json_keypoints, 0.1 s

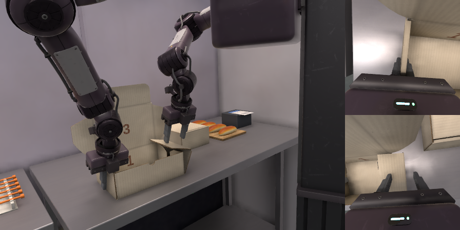R 345 -75 108, 33 -16 -93, -43 -90 0, 60. L 455 165 22, 31 -14 -94, -42 -91 0, 10. Base. Camera -93 692 367, 49 -85 -20, -87 -49 -7
{"right": {"points": [305.5, -55.9, 219.7, 362.7, -39.1, 108.1, 328.0, -111.1, 108.1]}, "left": {"points": [418.0, 181.6, 134.8, 448.8, 151.6, 21.8, 461.2, 178.5, 21.9]}, "base": [0.0, 0.0, 0.000]}

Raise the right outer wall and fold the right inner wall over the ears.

{"right": {"points": [317.3, -31.1, 211.7, 375.4, -14.7, 100.5, 340.6, -86.8, 100.5]}, "left": {"points": [416.2, 182.1, 129.2, 450.4, 150.4, 17.7, 462.5, 176.1, 17.7]}, "base": [0.0, 0.1, 0.000]}
